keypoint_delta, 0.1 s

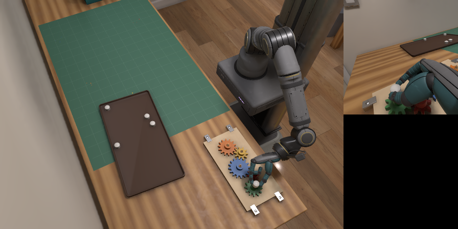R 271 950 363, -25 58 -77, -95 0 31, 8, tips 13 24 105, 13 52 106, 5 37 53. Base. Camera 1010, -1 83 56, 100 1 0

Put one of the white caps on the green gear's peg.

R499506499493500503508500498t501508498i501492498m500500500 B500500500
